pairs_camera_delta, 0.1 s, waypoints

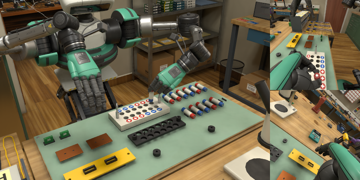R -120 20 762, 3 87 49, 52 40 -75, 96, tips 15 -12 123, 21 106 124, 4 106 125, -13 107 122, -28 104 102. L 68 -6 1014, -48 52 71, 59 -41 70, 6, tips 15 -31 124, 16 -61 125, 7 -44 66, -10 -42 59, -21 -41 53. Base. Camera 1475, -3 -87 -49

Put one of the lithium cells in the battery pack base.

R: position x=-1 y=-1 z=+0 thumb thumb_x=+0 thumb_y=+0 thumb_z=+0 | L: position x=-1 y=+0 z=+1 rotation rx=-2.0 ry=+1.2 rz=-2.1 grip=-6 thumb thumb_x=+1 thumb_y=-7 thumb_z=-2 index index_x=+1 index_y=+6 index_z=-1 middle middle_x=+0 middle_y=+0 middle_z=+0 ring ring_x=+0 ring_y=+0 ring_z=+0 little little_x=+0 little_y=+0 little_z=+0 | base forward=+0 left=+0 turn_left=+0.0
